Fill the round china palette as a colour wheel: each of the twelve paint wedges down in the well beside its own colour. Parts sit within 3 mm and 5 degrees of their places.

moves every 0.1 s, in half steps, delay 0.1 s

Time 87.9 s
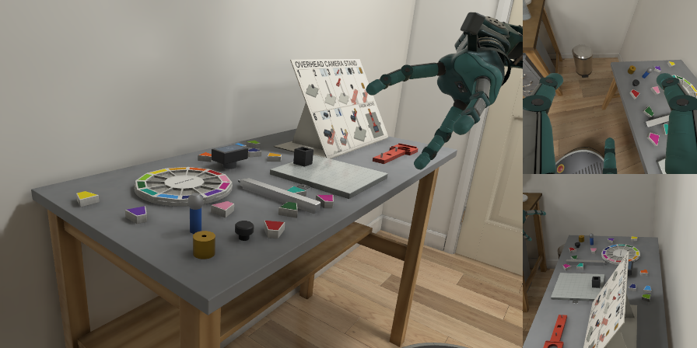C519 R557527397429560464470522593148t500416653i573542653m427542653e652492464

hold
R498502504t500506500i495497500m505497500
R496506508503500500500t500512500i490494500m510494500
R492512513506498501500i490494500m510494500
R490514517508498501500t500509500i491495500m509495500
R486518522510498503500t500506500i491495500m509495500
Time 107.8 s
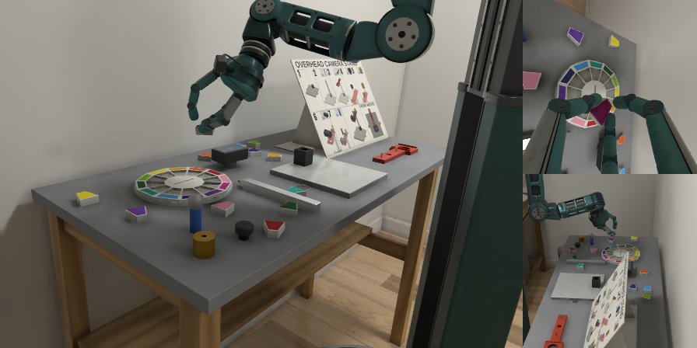C519 R470540453435576503463464586024t500477652i513507650m480512652e561495438

Rm505495497
Rm505495498
Rm505495498
R498504501m505495498 B500500500
R498516501m506494497e500516500
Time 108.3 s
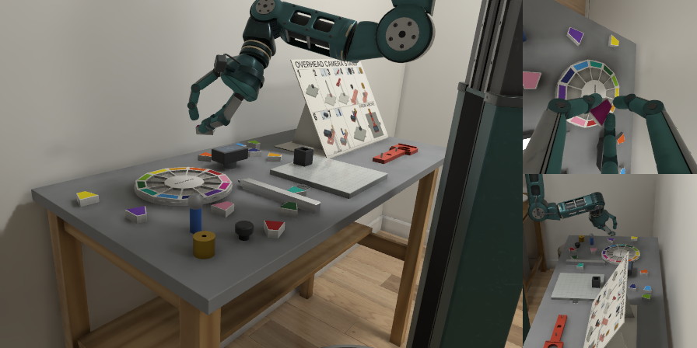C519 R471540453435576503463464586024t500477652i513507650m480512652e561495438

R500532500m506494497e500534500
R502546499m506494497e500546500
R502554499m506495498e502546499
R500554500m506495498e500544500
R500546500m506495498e500542500
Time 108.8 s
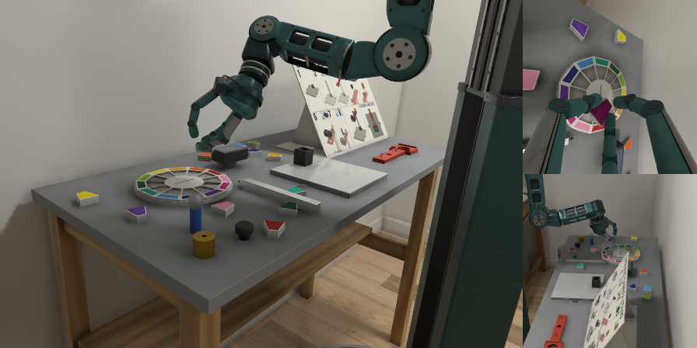C519 R471551453435576503463464586024t500477652i513507650m480512652e561503438

R500536500m506494497e500542500
R500522500m506494497e500538500
Rm506494497
Rm506495497
Rm506495497
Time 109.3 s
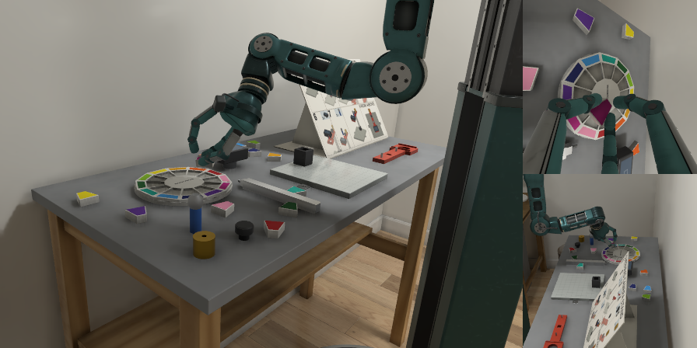C519 R471557453435576503463464586024t500477652i513507650m480512653e561513438

R500502500m505495497
Rm505495497
R502504503500504500500m505495497
R509512509498508501500m505495498
R515520514497514500500m505495498
R519526516496518501500m505495498
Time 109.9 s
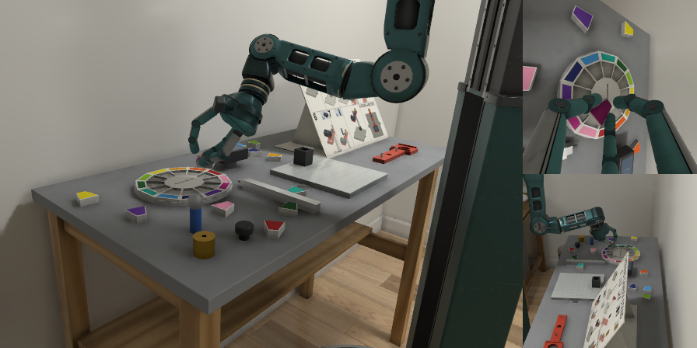C519 R471558454435575505465464587024t500477652i513507650m480512652e562512437

R516526516496520501500m506494497
R513524511497516500500m506494497
R507516507498510501500m506494497
Rm506494498
R500502500500502500500m506495498
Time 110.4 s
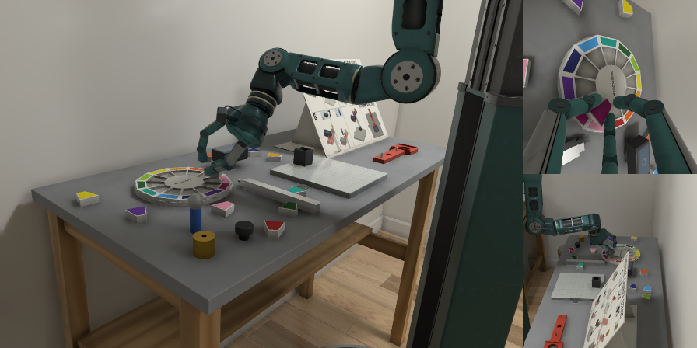C519 R475564457435576511478467592024t500477652i513507650m480512652e566512435

Rm506495498
Rm506494497
Rm506494497
R498500497499498498500m506494497
R497504490499498496500m506495497
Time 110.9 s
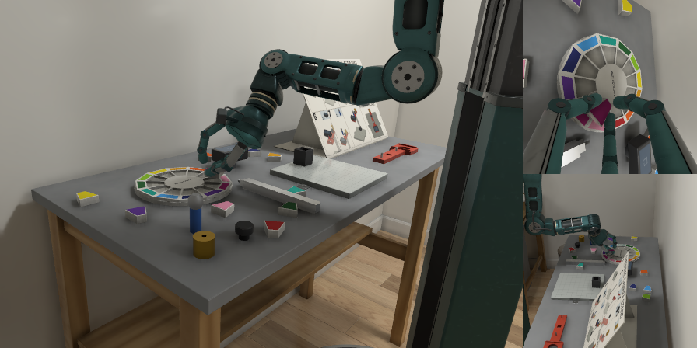C519 R475564457436576512478467592024t500477652i513507650m480512653e566512435

R496510488499498496500m506495497
R500516493m506495497
R499518498m505495497
R500516500m505495497
R497512500m505495497
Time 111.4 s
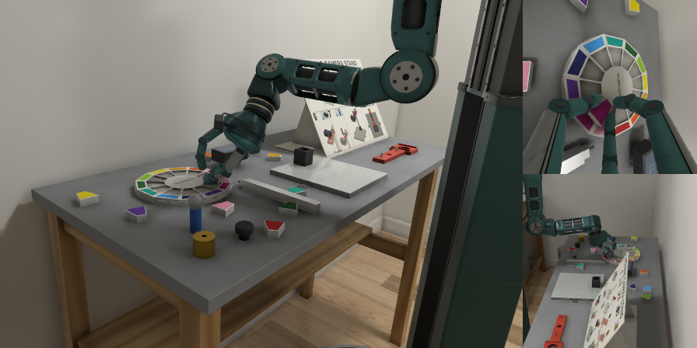C519 R474568456437577511477468592024t500477652i513507650m480512652e565512436

R494508502m506495498
R496506501500498507500m506495498
R502506499504498519500m505495498
R507508500505500521500m506494497
R504504499m506494497
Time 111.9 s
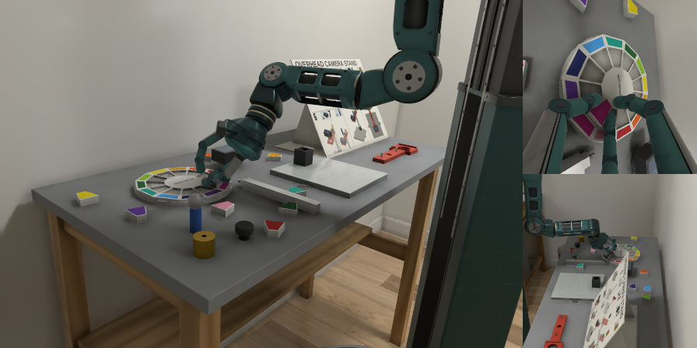C519 R474570456431572511479465591024t500477652i513507650m480512653e566512435

R502500499501500504500m506494497
Rm505495497
Rm505495497
Rm505495497
Rt500502499m503497499
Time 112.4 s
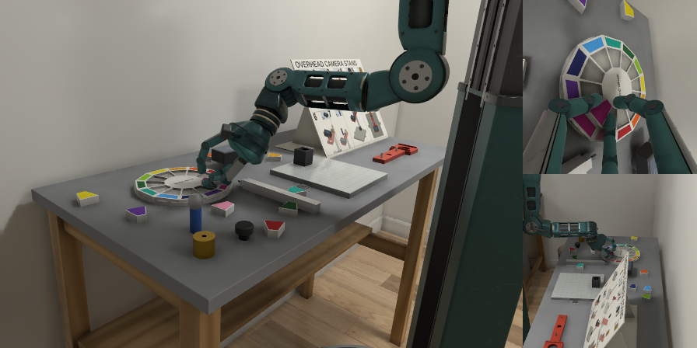C519 R474570456429569512480464591024t500477652i513507650m480512652e569512434

R500498500t500499500m500500501
R500496500i501501500m499500500
Rt500499500i502501500m499501500
R500492500t500498500i503502500m498501499
R500482500t500497500i503502500m498501500
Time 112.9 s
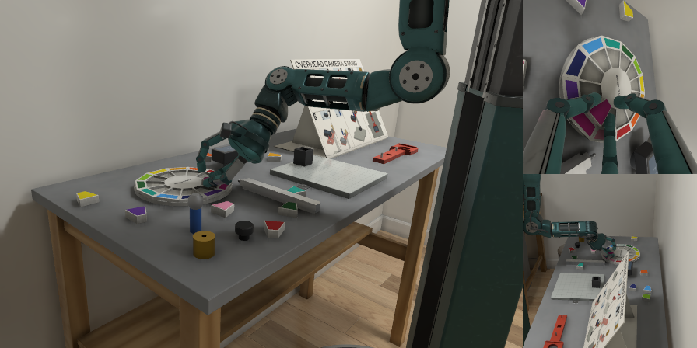C519 R474569456429569512480464591027t500475652i514508650m478513653e569512434

R495474511499502498500t500494500i509505502m496503500
R485470528497508492500t500496500i509505502
R470466551496512491500i508505502
R456466573496512488500i505503501
R450468589494514485500i503502501
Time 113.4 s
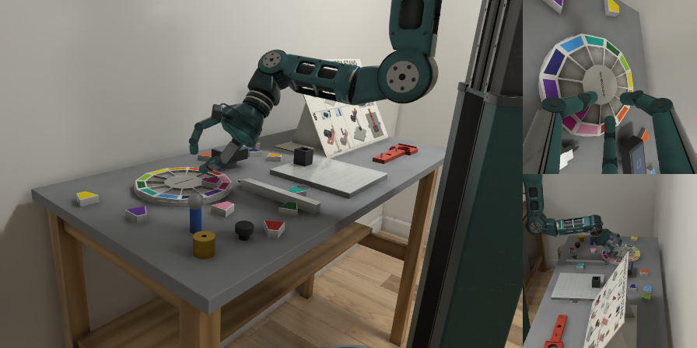C519 R470562463433572514483466593041t500470652i523514652m474515653e564512436

R451472593495516482500
R456478597495518482500
R463486600493522480500
R475496603492524479500
R488508604492524479500
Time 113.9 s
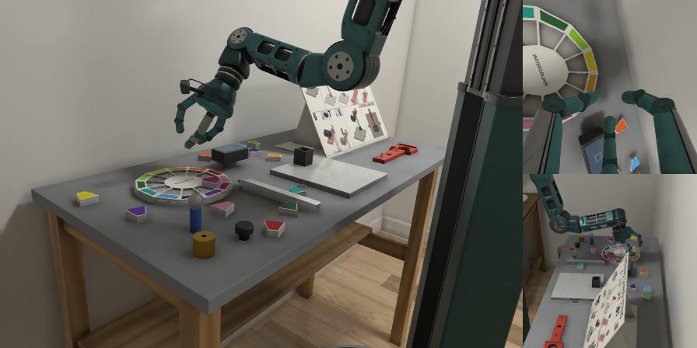C519 R459557488448583519494474596043t500470652i526515652m474515653e542510452

R505520597493522480500
R519528582494518485500
R524530561496514488500
R522528541497512492500
R515522521499508496500
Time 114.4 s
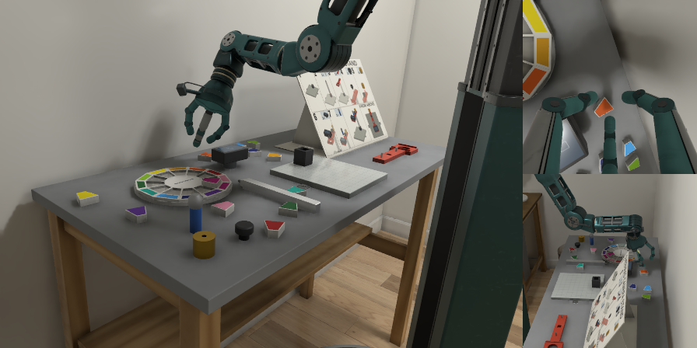C519 R462563509464591522506479598043t500470652i526515652m474515653e531503467

hold
R501502502500502500500
hold
R500500500
R501510504
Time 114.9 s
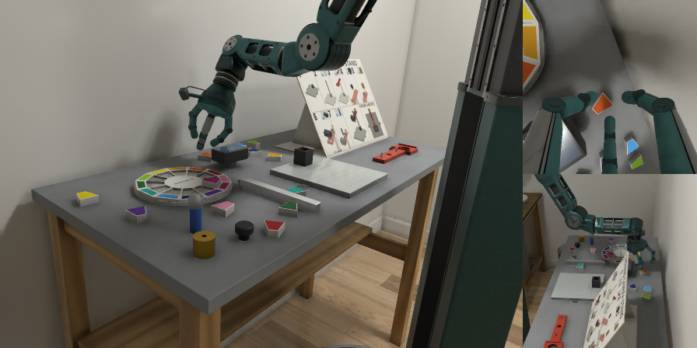C519 R464565511466591522509480598043t500470652i526515652m474515653e530503468

R499526513
R499534516
R498530511
R499522506
R498514501
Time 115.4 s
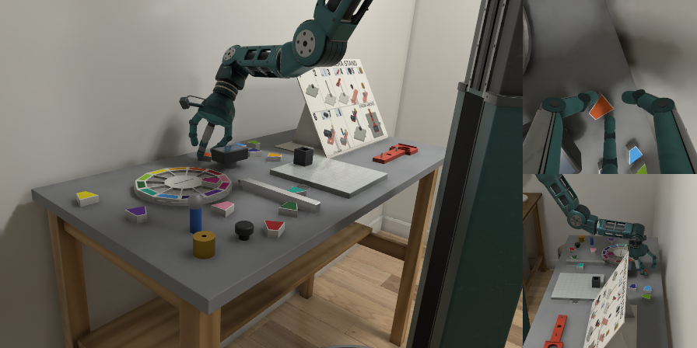C519 R463571514466591522509480598043t500470652i526515652m474515653e529501471

R500508500
hold
R500500500
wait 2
Rt500505500i495497500m505497500
Rt500511500i490494500m510494500
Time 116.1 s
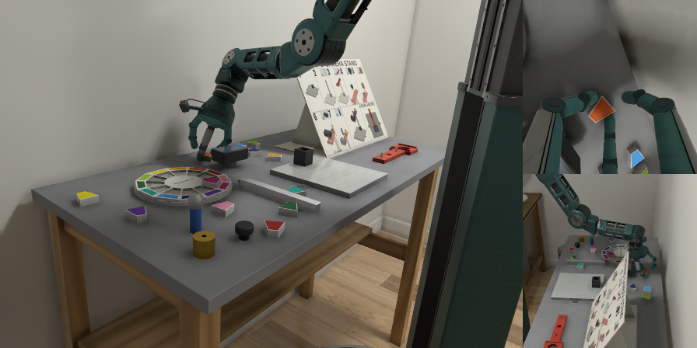C519 R463573514466591522509480598043t500470652i526515652m474515653e528501471

R500500500t500509500i493496500m508495500
Rt500502499i496498498m505497498
Rt500503497i497498497m507496495
hold
R500496500t500509498i494497499m509495497
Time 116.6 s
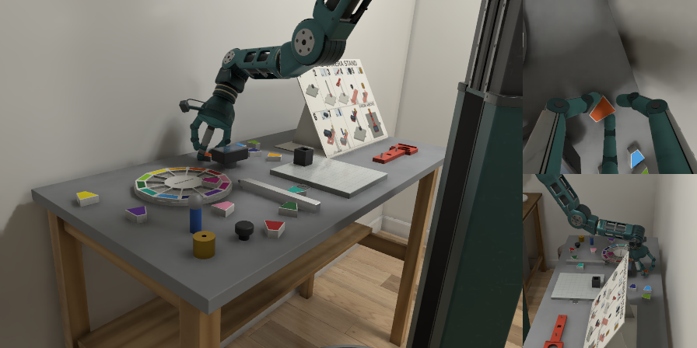C519 R463573514466591522509480598029t500475652i517510650m479512652e528501471

R500486500t500509498
R499474498500504500500
R498462497502512499500
R496456491502522499500
R494452485503530500500
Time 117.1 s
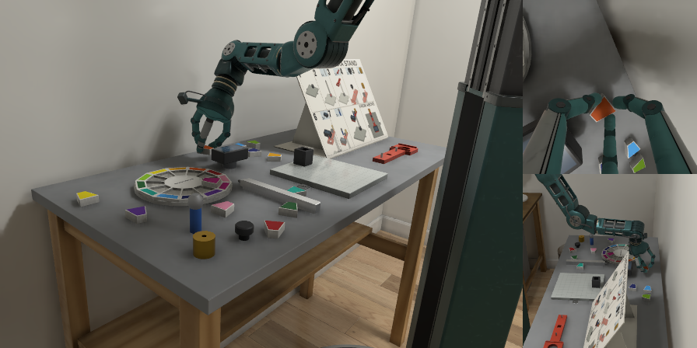C519 R463567514468591525515479597025t500476653i512507650m478512653e529502470

R493454476503536500500
R492460469503536500500
R492470461503536500500
R494478457504536502500
R496484453504536502500
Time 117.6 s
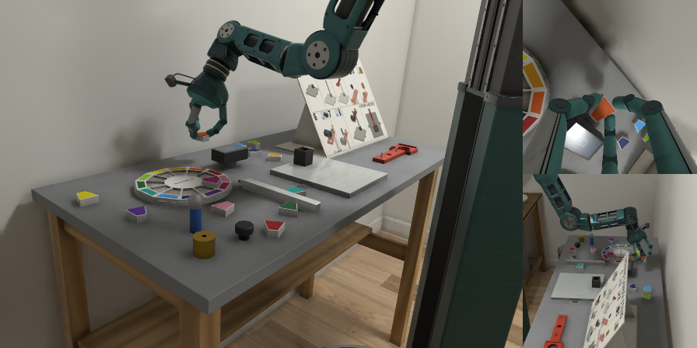C519 R462557506477591536544477587025t500476653i512507650m478512653e533506461

R499490450504536502500
R500496448504536502500
R502502447504536502500
R504506446504536502500
R505510445504536502500
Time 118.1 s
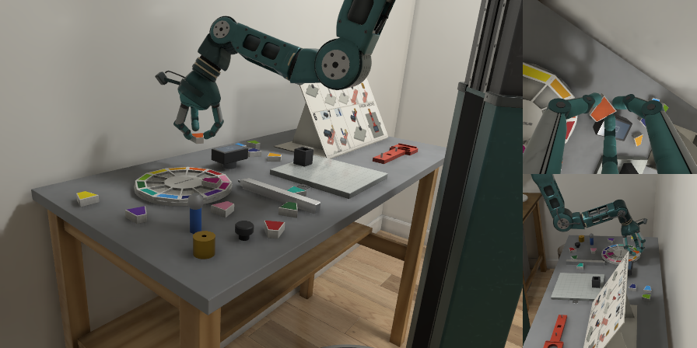C519 R462555494489589545569475567025t500476653i512507650m478512653e538509450

R505514448505536504500
R504518450505536504500
R504522453504536502500
R503524456502536503500
R502524464502532503500
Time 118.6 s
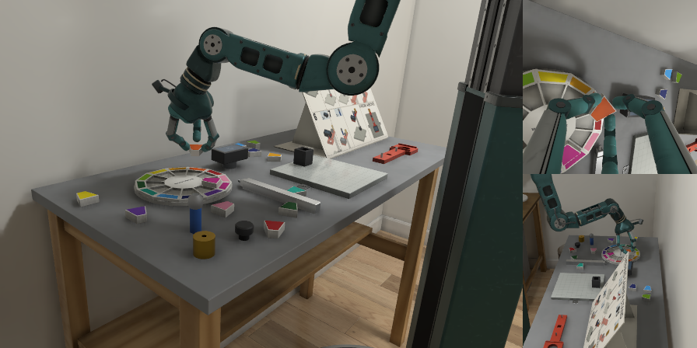C519 R463559481502587550588474541025t500476653i512507650m478512653e542511444

R502522474502530503500
R500516486501526502500
R500512493501520502500
R499508498501512502500
hold
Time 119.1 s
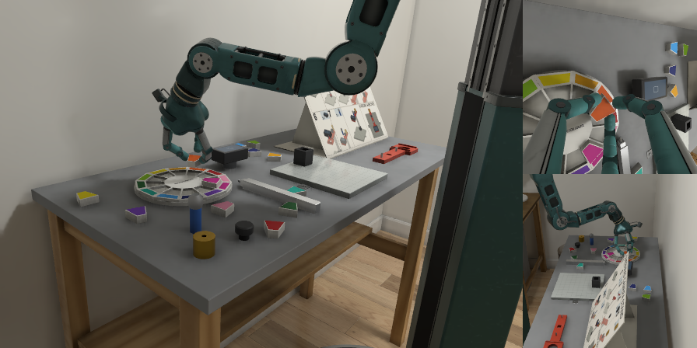C519 R464564476512586550595476519025t500476653i512507650m478512653e539510442

R500500500
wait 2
R500512500500496497500
R500522500499492496500
R500524497
R500516497
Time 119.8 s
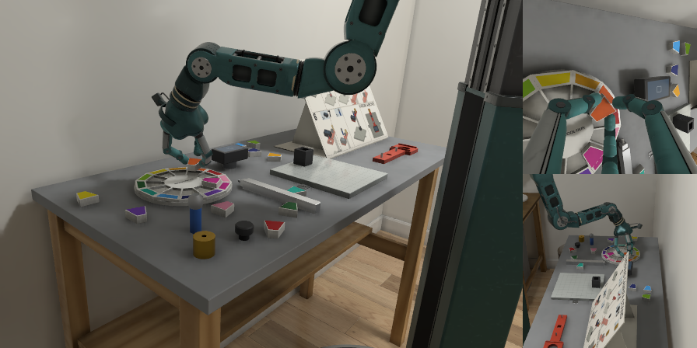C519 R464566476512586550594474521025t500476653i512507650m478512653e539510442

R499510496
R499506496496500501500
R499506498485500503500
R501508504478500503500
R502506506482500503500m510495496
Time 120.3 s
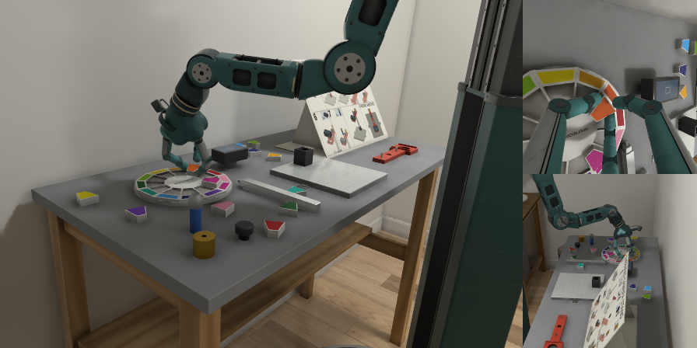C519 R464569475511588547594476523025t500476653i512507650m479512653e539510442

hold
hold
hold
Rt500504499m505498499
R500500500t500501500m500500501
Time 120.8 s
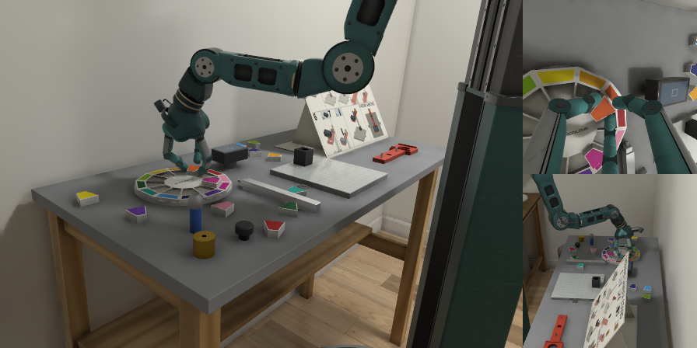C519 R464570476510591539595479524025t500476653i512507650m479512653e539510443

R500498500t500499500i501501500m499501500
R500496500t500499499i502501500m498501500
R500488500t500498499i503502500m498501499
R499478498501498502500t500497499i503502500m498501499
R501478494502490503500t500492500i512507501m494504499
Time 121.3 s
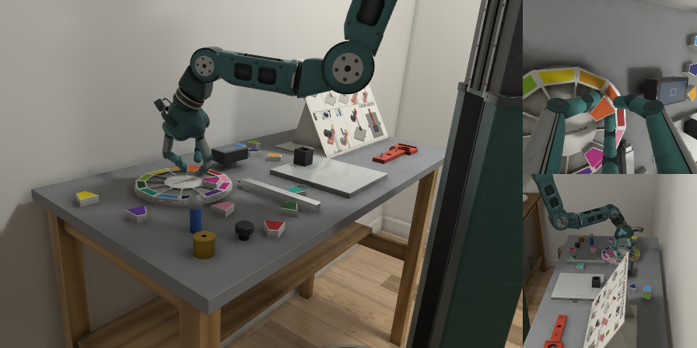C519 R464569476510591540595479524029t500474653i513508650m477513653e539510443

R504484485505482504500t500492500i514508502m493504500
R510482466509474506500i513507502
R516478447512468506500t500498500
R522476431512464506500i504502501m499500500
R525478421513464505500
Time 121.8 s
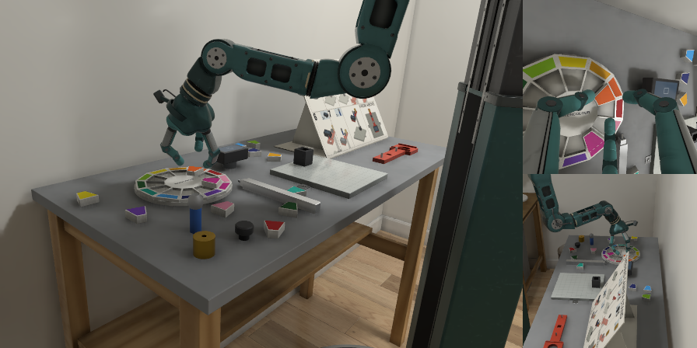C519 R465564469499589546590481540051t500465652i528516652m470517653e547512441

R532480416512464504500
R534482417511464502500
R537484420510464500500
R537486425509464499500
R540488428509462499500
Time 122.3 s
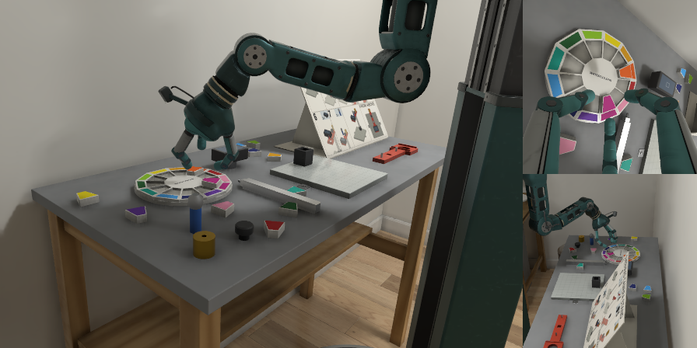C519 R473558448480583552573478564052t500466652i529517652m470517653e562512440

R541490430507462500500
R543494433507462500500
R543494436507462500500
R543496440508462501500
R544498444507464503500
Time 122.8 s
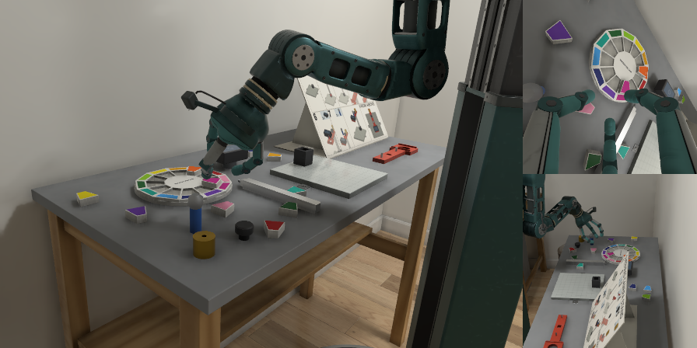C519 R483555430463579548548472583052t500466652i529517652m470517653e572511446

R545502449504464502500
R543504453504462502500
R542508456505462504500
R542510458505462507500
R541512464503462508500
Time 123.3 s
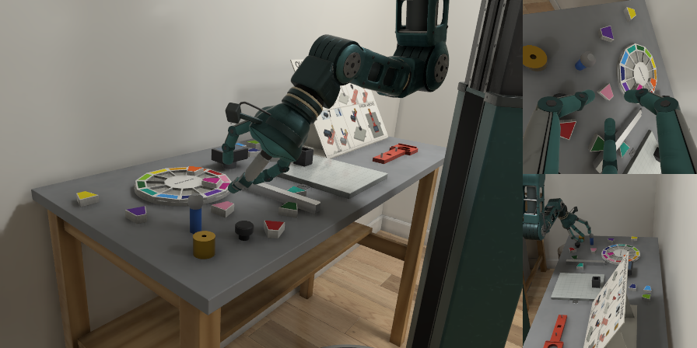C519 R494556417445575537519467593052t500466652i529517652m470517653e576509457

R537514469503462508500
R532518475504464509500
R528522480504464509500
R522524487503466508500
R514522492501472509500
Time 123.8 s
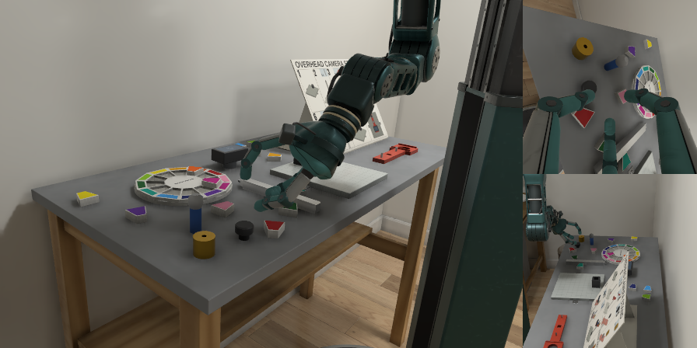C519 R502559409430569519490464593052t500466652i529517652m470517653e577505468

R508518497501478509500
R503514498502484506500
hold
R502502499500496500500
R500500500
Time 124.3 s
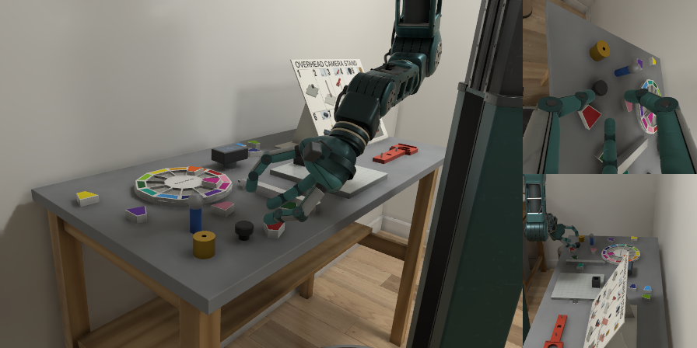C519 R504564407424564507476461589052t500466652i529517652m470517653e580503472

hold
hold
R507518507
R512536514500502500500
R513538511
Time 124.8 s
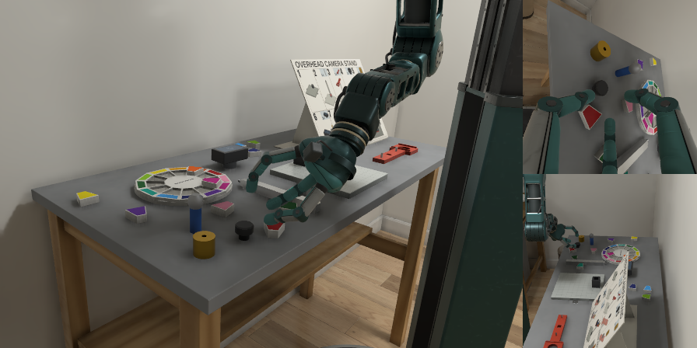C519 R505565407424564507475462589052t500466652i529517652m470517653e580503472

R507526503
R504516499
R502512499
hold
R500502500
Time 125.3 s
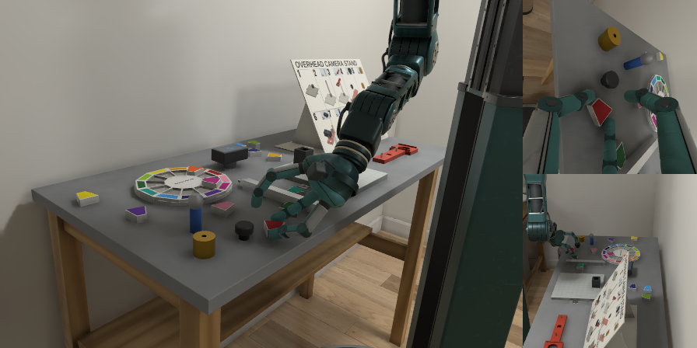C519 R507571409424564507476461589052t500466652i529517652m470517653e578503473

hold
hold
Rt500506500i495497500m505497500
Rt500511500i490494500m510494500
Rt500512500i490494500m511494500
Rt500502499i498499499m503498499
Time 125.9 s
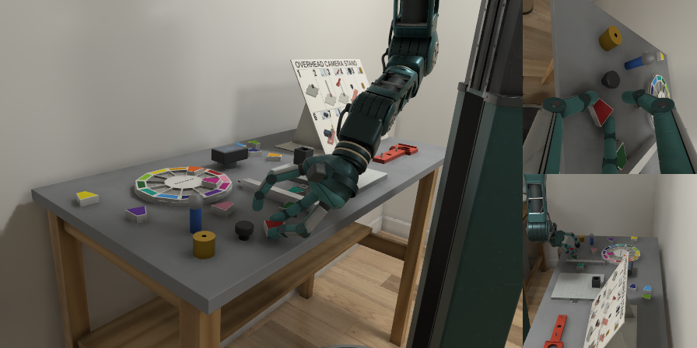C519 R507572409424564507476462589040t500472653i524514653m475515653e578503473

Rt500503498i497498498m506496497
Rt500504497i497499497m508496495
R500494500t500508498i495497498m509495497
R500486500
R497478500502502499500t500507498m507496498
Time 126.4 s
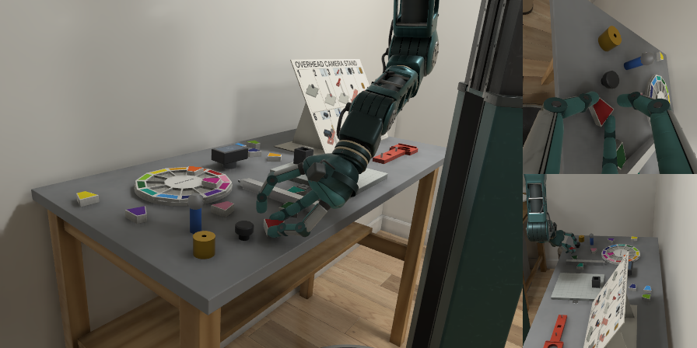C519 R507571409424564507476462589034t500472652i518510650m476514652e579503473

R493470500503510498500m508495497
R479460505508516497500
R461452511509522496500
R445452519511526495500
R435458526512528496500
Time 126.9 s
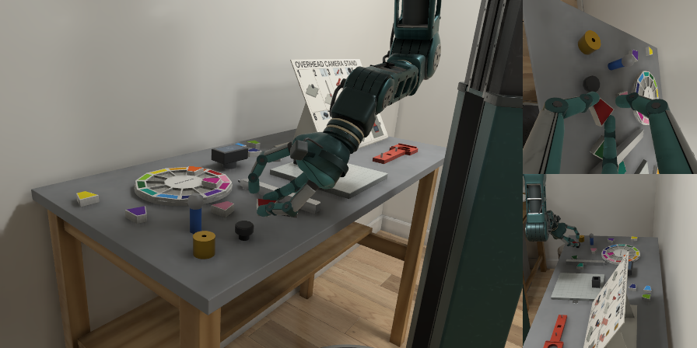C519 R501561411427566520486458589033t500473653i516509650m476514653e578504470

R429466538514528495500
R427474549514526495500
R429482562512526496500
R434490573509524496500
R441498583508522497500
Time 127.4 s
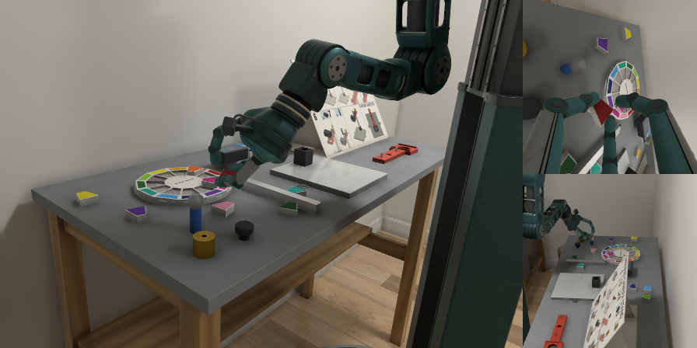C519 R483554424438565543505448585033t500473653i516509650m476514653e576510452

R450506589504520499500
R459512595503516500500
R468514596501514502500
R476518598500512503500
R482522599498510504500
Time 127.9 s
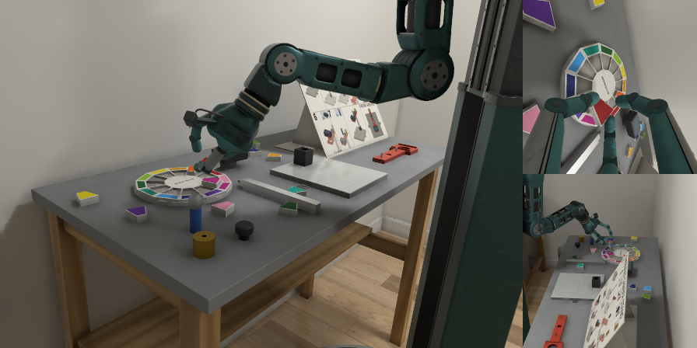C519 R472557448446565554517446582033t500473653i516509650m476514653e572511442

R487524595496508505500
R491524585496508505500
R496520564496508505500
R499516540496506505500
R499512520498504504500
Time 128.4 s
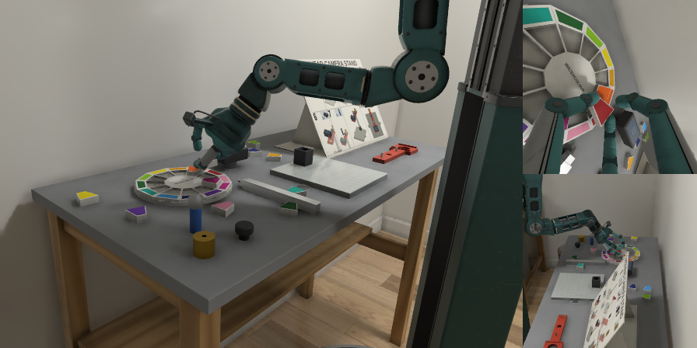C519 R470562469447564555525450583033t500473653i516509650m476514653e569512437

R500506507500502503500
hold
hold
hold
R499510498
R500522497499500498500
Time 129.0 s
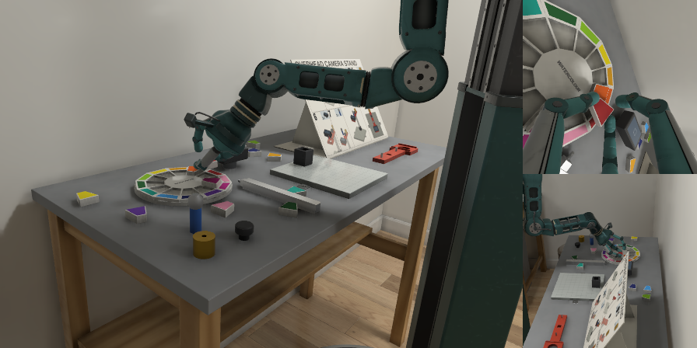C519 R470564471446564555527451583033t500473653i516509650m476514653e569512437

R500522497
R499516498
R496510498
R497506495497500502500
R499506498489500508500
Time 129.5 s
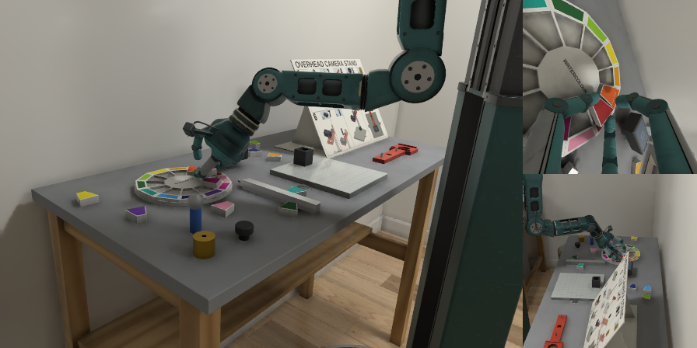C519 R469568470447564555527451583033t500473653i516509650m476514653e568512437

R504508502482500515500
R505504504486500512500
hold
hold
hold
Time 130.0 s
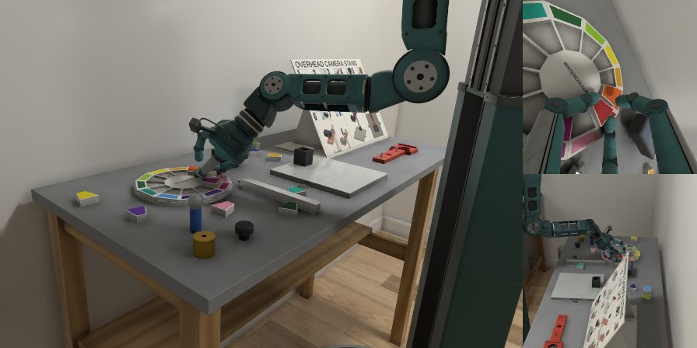C519 R469569470442565549530461587033t500473652i516509650m476514653e569512435

Rt500503499m504497499
R498498501t500499500m501500500
Ri501501500m499500500
R500494500t500498500i502501500m499501500
R500486500t500498500i503502500m498501500
R500478500t500497500m498501500
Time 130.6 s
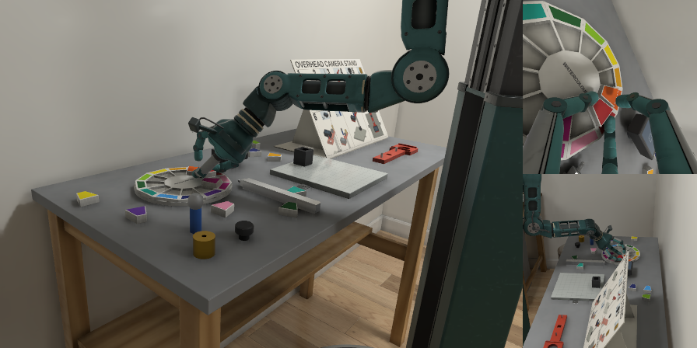C519 R469569470442565549530461587036t500471653i517510650m474515653e569512435

R501476502505494497500t500495500i509505502m496503500
R502478506510488493500t500496500i509505502m497502499
R503474515515482490500i509505502
R504468527518478487500
R505466535521476485500i503502501
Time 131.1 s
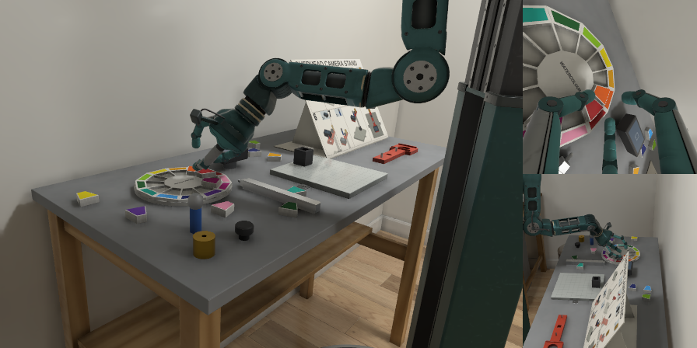C519 R470563471441565548522455587049t500466653i526515651m470517653e569512435

R504468541520474483500
R505470545520474483500
R507472549520476483500
R507476549520476483500
R509478550520476483500
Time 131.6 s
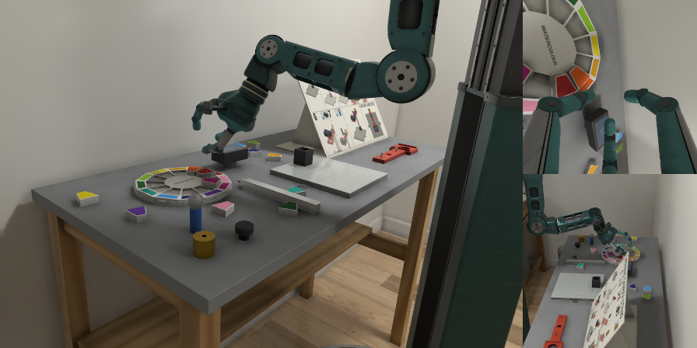C519 R471555482439564546495439579052t500466653i529517652m470517652e563512437

R509484550519476482500
R509486550519476482500
R507488551519476482500
R507490551521476481500
R509494550519476479500
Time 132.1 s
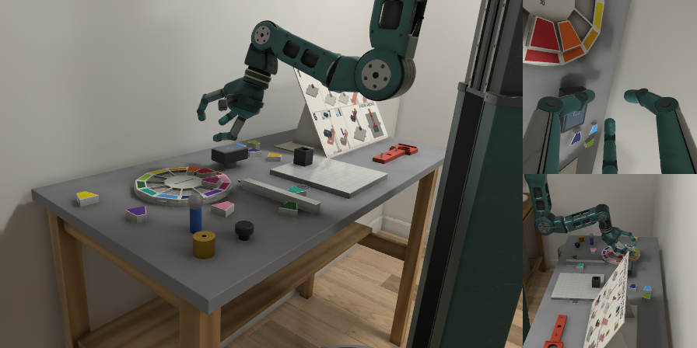C519 R473550495439566543469429563052t500466653i529517652m470517652e555512442

R509496550518476480500
R507498549517476478500
R509500550517476478500
R509504550515476477500
R509506550515476477500
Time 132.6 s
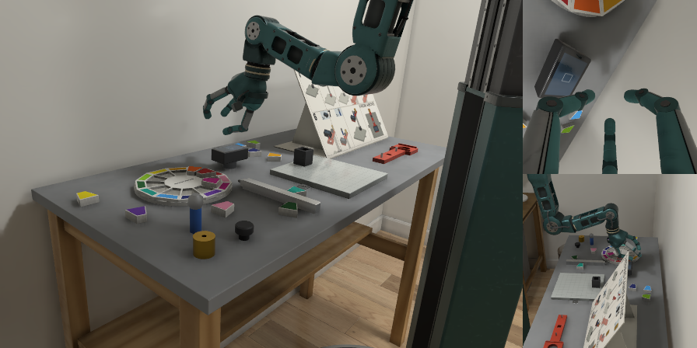C519 R475549508442570541444429542052t500466653i529517652m470517652e547511449

R507508551515476477500
R509510550515476477500
R510514552515476477500
R510516552513476476500
R510518552513476476500
